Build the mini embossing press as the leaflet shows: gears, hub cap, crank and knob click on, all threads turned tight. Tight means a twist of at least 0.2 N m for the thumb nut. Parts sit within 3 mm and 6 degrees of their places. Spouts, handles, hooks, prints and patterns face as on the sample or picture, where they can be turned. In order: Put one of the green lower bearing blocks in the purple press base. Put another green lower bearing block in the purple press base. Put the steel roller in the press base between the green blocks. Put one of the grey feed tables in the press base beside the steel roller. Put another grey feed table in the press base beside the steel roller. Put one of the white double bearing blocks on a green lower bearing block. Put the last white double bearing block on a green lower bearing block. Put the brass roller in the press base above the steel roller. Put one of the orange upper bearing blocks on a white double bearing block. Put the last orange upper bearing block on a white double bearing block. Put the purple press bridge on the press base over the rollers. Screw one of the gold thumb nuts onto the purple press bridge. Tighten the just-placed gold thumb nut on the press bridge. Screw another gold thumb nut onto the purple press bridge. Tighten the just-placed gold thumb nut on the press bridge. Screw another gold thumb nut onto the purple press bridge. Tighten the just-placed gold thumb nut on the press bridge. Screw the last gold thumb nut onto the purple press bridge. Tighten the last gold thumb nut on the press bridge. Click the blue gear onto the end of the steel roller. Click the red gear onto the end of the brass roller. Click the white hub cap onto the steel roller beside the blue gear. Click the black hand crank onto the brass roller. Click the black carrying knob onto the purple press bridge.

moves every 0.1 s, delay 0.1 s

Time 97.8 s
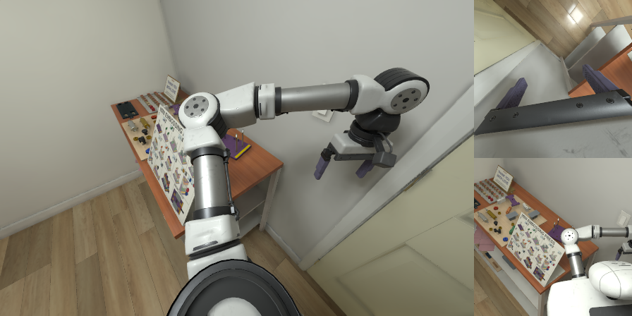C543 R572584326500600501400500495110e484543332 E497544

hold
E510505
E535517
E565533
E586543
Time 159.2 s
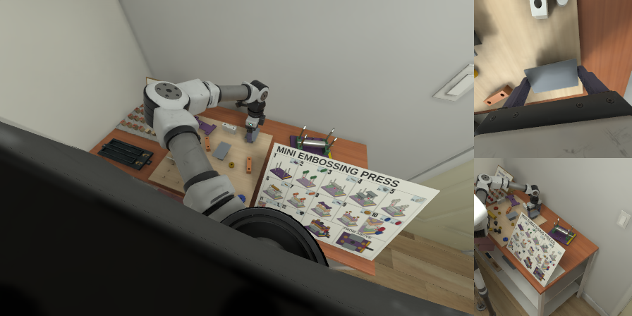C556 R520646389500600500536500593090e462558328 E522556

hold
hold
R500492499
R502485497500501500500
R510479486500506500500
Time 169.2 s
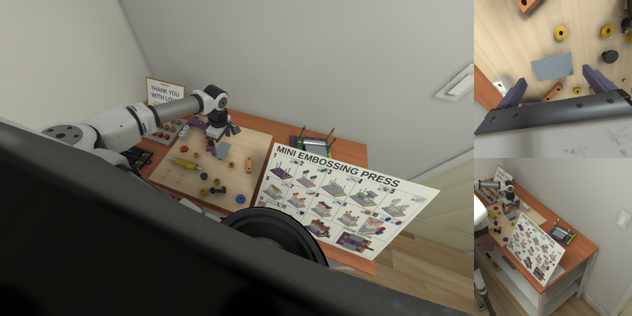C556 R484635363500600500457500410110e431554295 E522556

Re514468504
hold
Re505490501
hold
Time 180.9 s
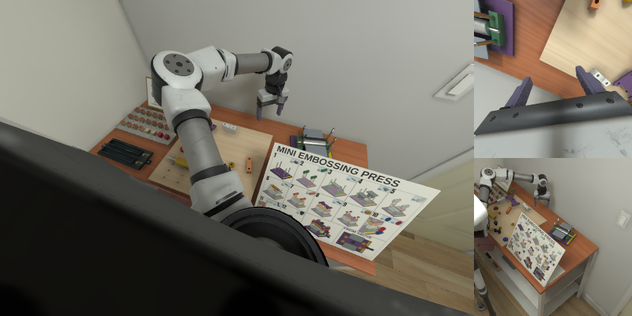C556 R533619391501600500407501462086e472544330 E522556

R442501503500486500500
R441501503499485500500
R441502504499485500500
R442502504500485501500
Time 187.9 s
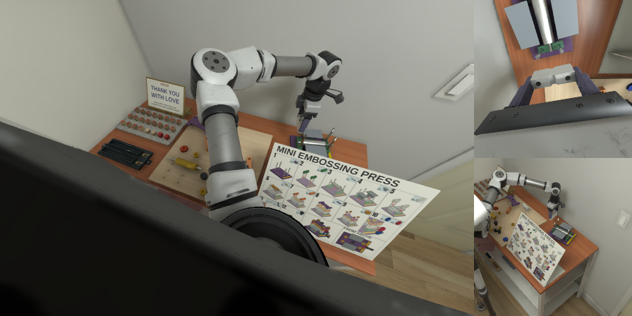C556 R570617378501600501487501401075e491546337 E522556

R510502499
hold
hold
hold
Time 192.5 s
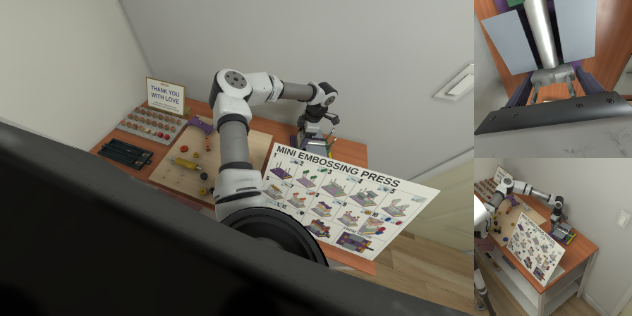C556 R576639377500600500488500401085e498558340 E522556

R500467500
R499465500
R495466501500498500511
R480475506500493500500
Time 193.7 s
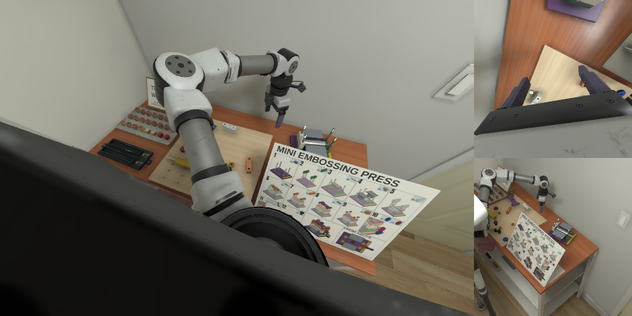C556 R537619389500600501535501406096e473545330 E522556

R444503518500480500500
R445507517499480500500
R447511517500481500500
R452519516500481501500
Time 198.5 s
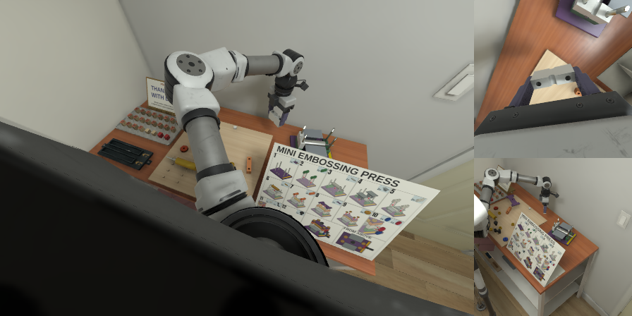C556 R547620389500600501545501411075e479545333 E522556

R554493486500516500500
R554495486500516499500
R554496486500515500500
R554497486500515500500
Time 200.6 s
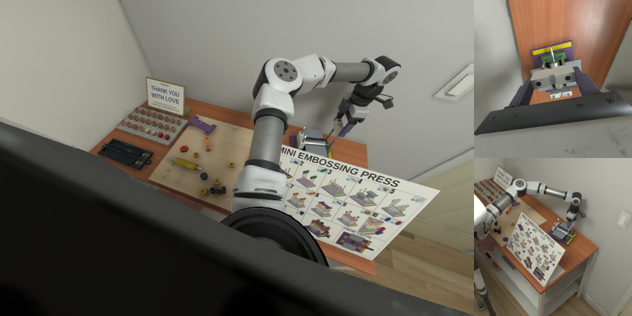C556 R607618373500600501488501401075e524551338 E522556

R500507500
R500505500
R501505499
R500506499
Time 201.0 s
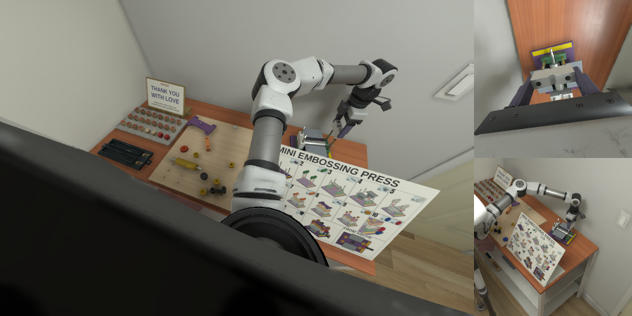C556 R607620373501600501487501401075e524552339 E522556

R500509500
R500510500
R500510500
R500509500
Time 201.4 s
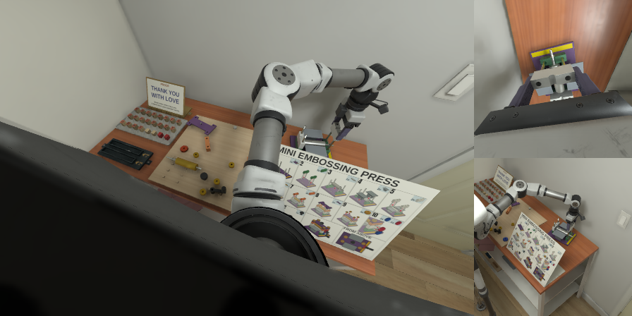C556 R607624373501600501487501401075e524554339 E522556

hold
R500502500
hold
hold
R500506500
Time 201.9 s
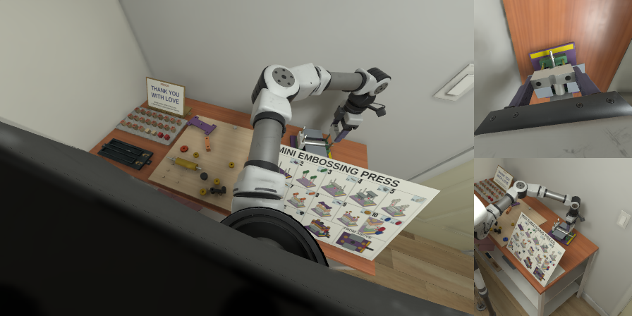C556 R607626373501600501487501401075e524555339 E522556

R500514500
R500523500
R500527500
R500525499
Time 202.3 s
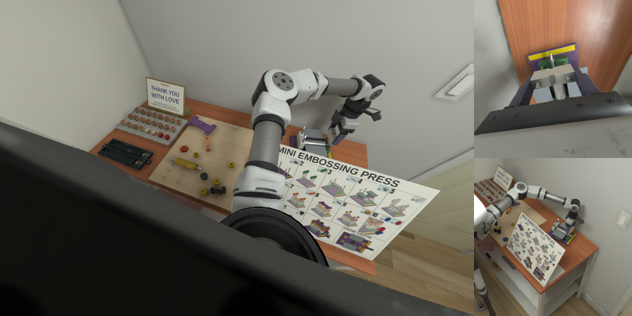C556 R607633373501600501488501401075e524558340 E522556

R500520499
R500514500
R500509500
R500504500
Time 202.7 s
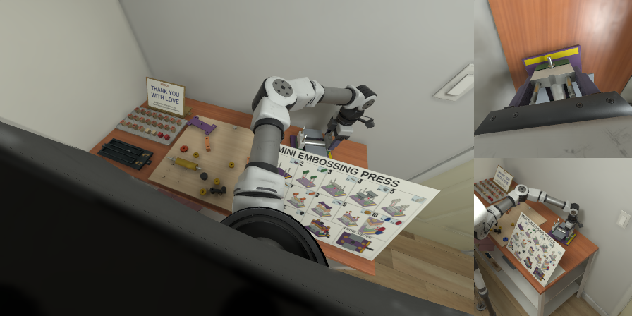C556 R607641373501600501488501401075e525562340 E522556

R500501500
hold
hold
R500500500500500500510
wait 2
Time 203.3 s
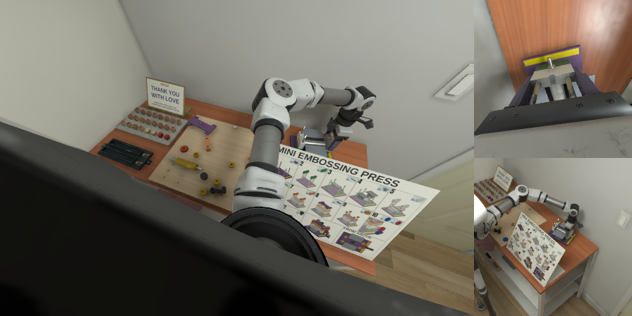C556 R607641373501600501488501401075e525563340 E522556

hold
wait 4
R500492500
R500483500
R500474500
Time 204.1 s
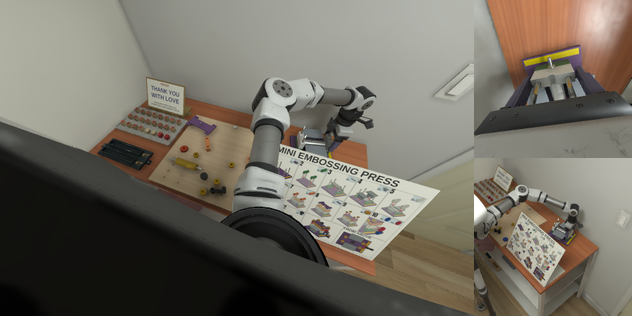C556 R607641373501600501488501401085e525562340 E522556

R500469500
R500466500
R497467500500500500467
R485472498
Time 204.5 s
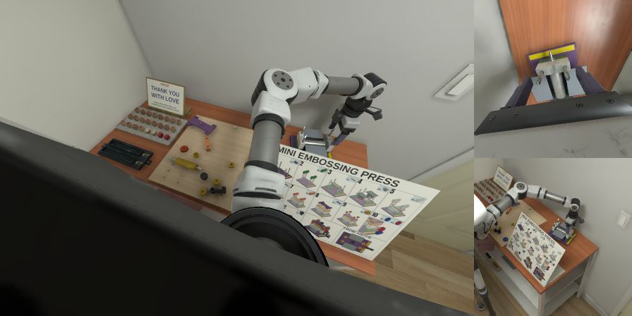C556 R607628373501600501487501401085e524556340 E522556

R470480496
R457488494499501500500
R449495493499502500500
R445499493499503500500
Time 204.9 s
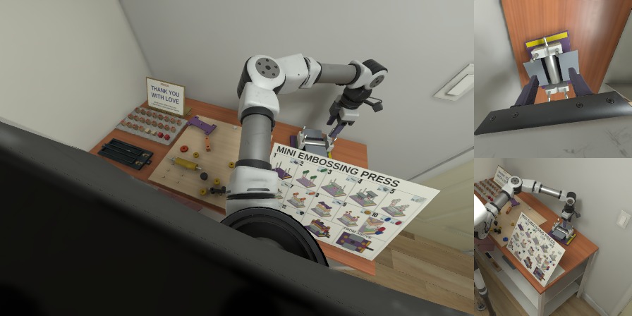C556 R596619372501600501487501401052e512549339 E522556

R444500493
R444500493500502500500e449488488
R444501492500503500500
R444501492499503501500e450500485
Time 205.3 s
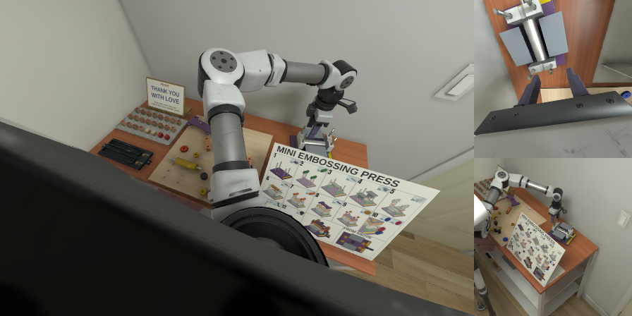C556 R573619368501600501484501401052e490545336 E522556

R444501492499502501500e448511484
R445501493499502500500
R444500493500502500500
R445500492500502500500
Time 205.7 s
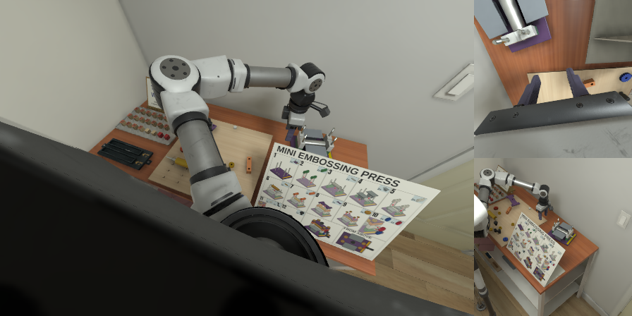C556 R550620365501600501480501402052e469546329 E522556

R444501492499502500500
R444502493499503500500
R444502493
R445502493500502501500
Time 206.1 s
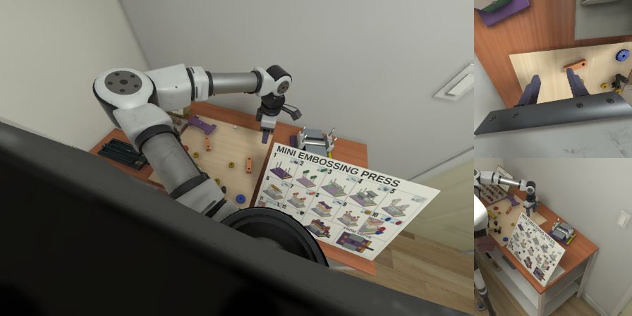C556 R527620362501600500477501403052e451546316 E522556

R445502492500502501500
R445502492500503501500
R444502493
R444503493499502500500
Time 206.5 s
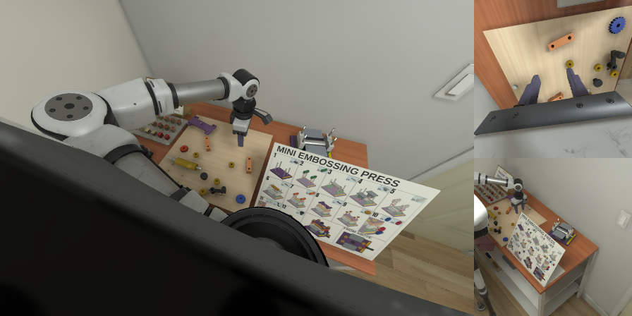C556 R504621358500600501473501404052e437546300 E522556

R444503492499502500500
R445504492500503500500
R445505492
R445509493500502501500
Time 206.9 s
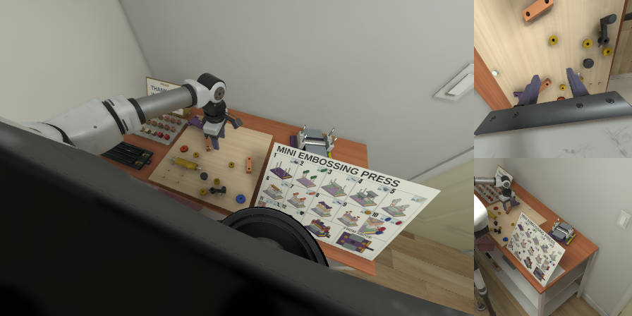C556 R481622355501600500470501405052e428548284 E522556

R446513493500502501500
R449520493500503500500
R451525494500502500500
R457529494500502501500
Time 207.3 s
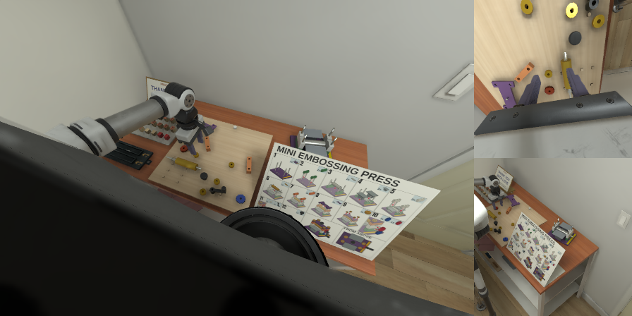C556 R459627352501600500467501406052e423553271 E522556

R465530495
R476524497500501500500
R485517498500501500500
R493508499
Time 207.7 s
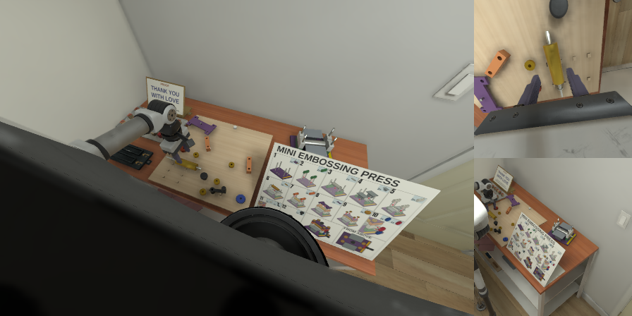C556 R444639350500600500465500406052e420559266 E522556

R498503500
hold
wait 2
R500507500
R500515500500499501500
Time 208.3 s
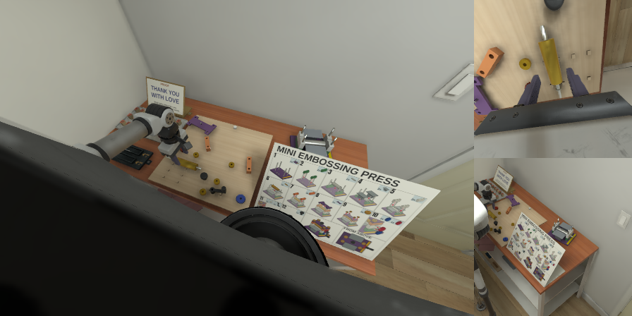C556 R442641350500600500464500407052e420560265 E522556

R500521500
R500521501
R500518500
R501515500
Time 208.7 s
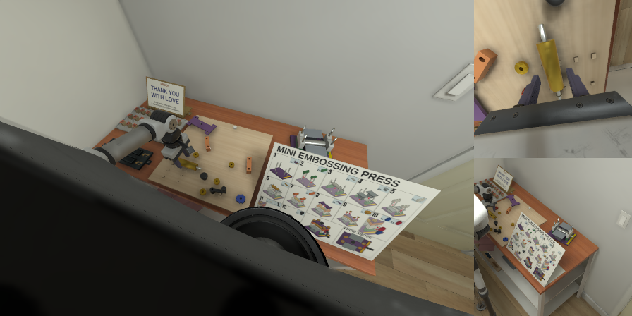C556 R442648350499600500465500406052e420564267 E522556

R501509500
hold
hold
R500500499500500500467
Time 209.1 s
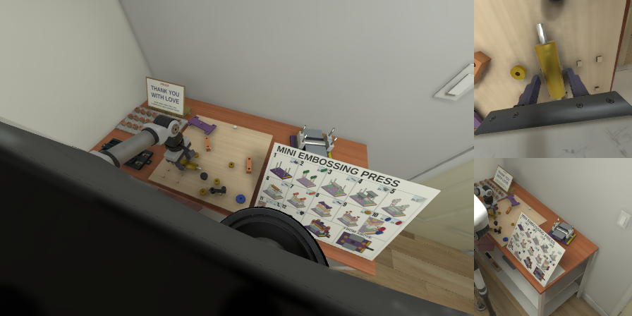C556 R442652350499600500465500406052e420566268 E522556

hold
hold
hold
hold
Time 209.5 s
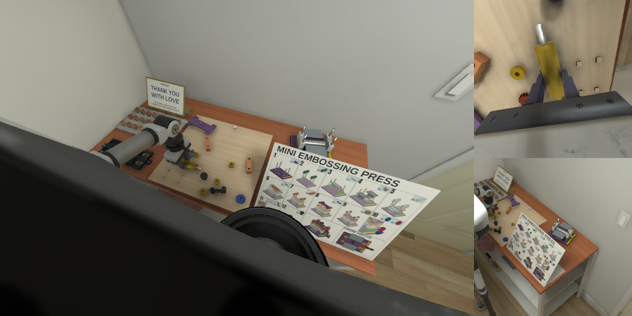C556 R442652350499600500465500406032e420566267 E522556

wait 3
R500491501
R502482502500499500500
R510472505500493500500
R520468508500487500500
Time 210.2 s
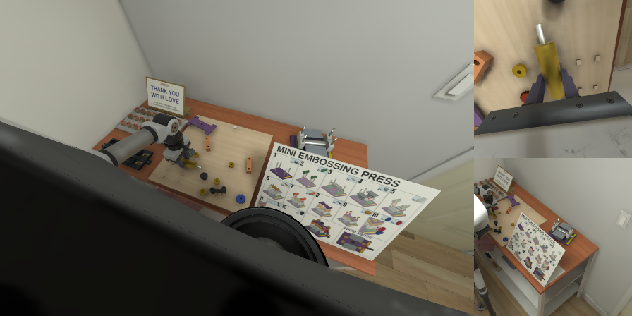C556 R443649350499600500466500406032e420564267 E522556

R526467511500483500500
R529470512500482500500
R530475511500481500500
R531478511500481500500
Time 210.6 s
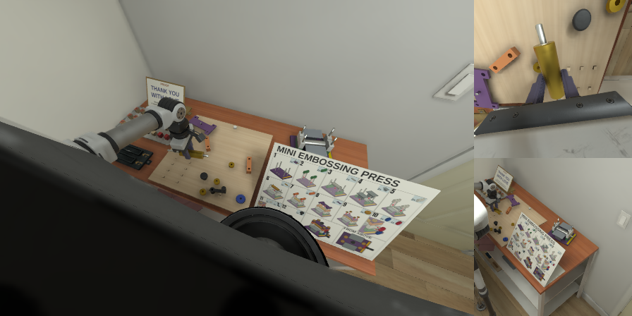C556 R452637354499600500487500401032e422557272 E522556

R530481511500480500500
R530483510500480500500
R530485509501480500500
R530487508501481499500
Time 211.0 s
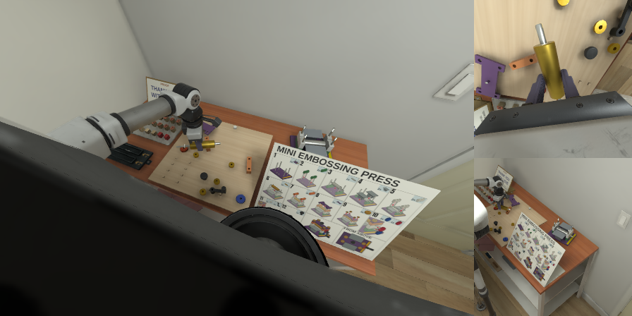C556 R465629358499600500515500401032e425552280 E522556

R530489508500481499500
R529491508500480500500
R529492508500480500500
R529493508500480500500
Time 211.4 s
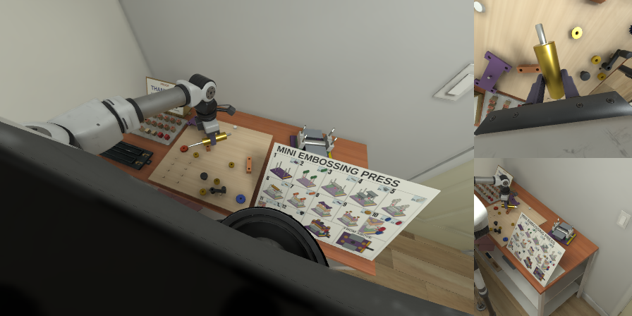C556 R477625362499600500542500409032e430548288 E522556

R530494507500480500500
R530495507501480500500
R530495507501480499500e512499519
R530495507500480499500e514498520
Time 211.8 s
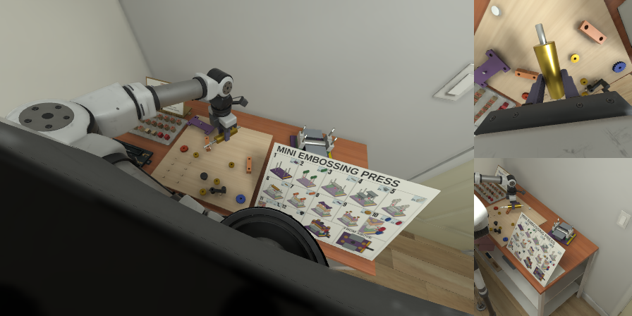C556 R489623365499600500566501425032e435545297 E522556

R530495507500481500500
R529495507500481500500
R530495506501480500500e515500519
R530495506501480500500e512509519
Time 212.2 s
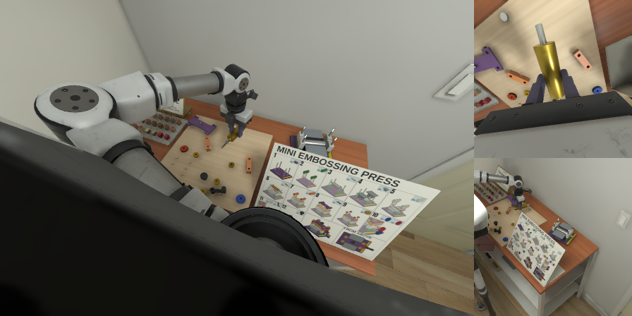C556 R502621368500600500584500446032e441544305 E522556

R530496505500480500500e514509520
R529496505500480500500
R530496505500480500500
R530496504501480500500
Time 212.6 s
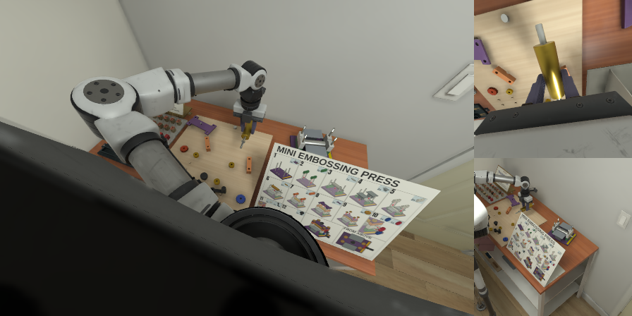C556 R514620370500600500596500472032e447546313 E522556

R531496504501480500500
R530496504501480500500
R530496503500480500500
R530497502500480499500
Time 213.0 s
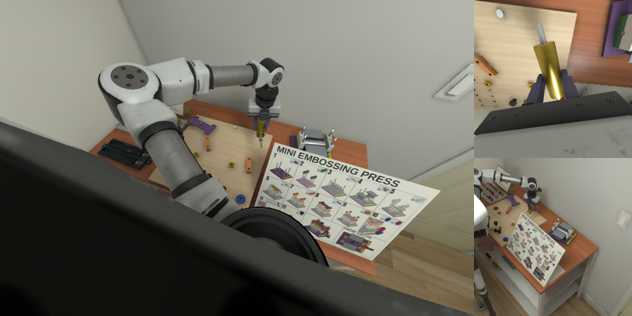C556 R527619372499600501600501501032e456544320 E522556

R531497502500481499500e519508516
R530497502500481500500e520512517
R530497502500480500500e521507515
R530497502501480500500
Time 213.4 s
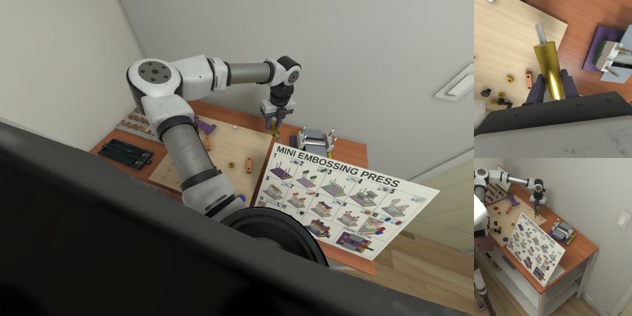C556 R539619373500600500596500529032e464546326 E522556

R531497501501480500500
R531497501500480500500
R531497501500480500500
R530498501500480500500
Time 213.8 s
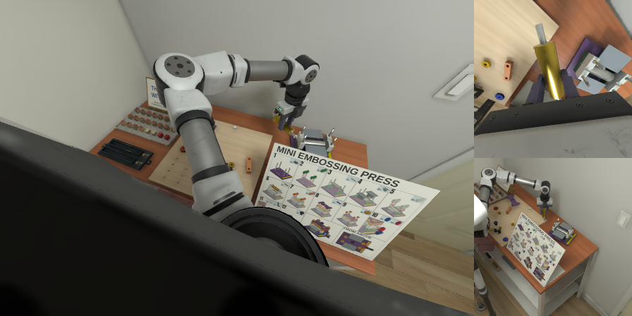C556 R552618374500600500584500555032e475545331 E522556

R530498501501480500500
R531498501501481500500
R532497501501481500500
R532498501500480500500
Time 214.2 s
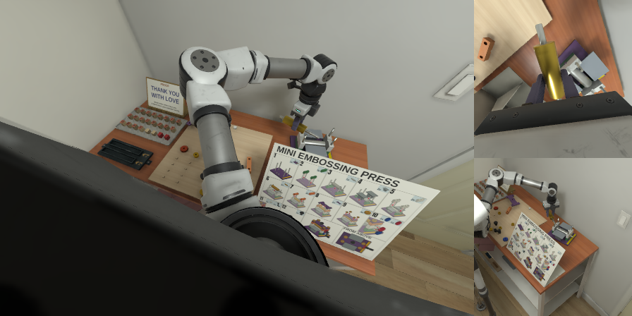C556 R565618375500600501565499576032e486544335 E522556

R532499500500480500500
R533500500500481500500
R533500500501481500500
R534501499501480500500
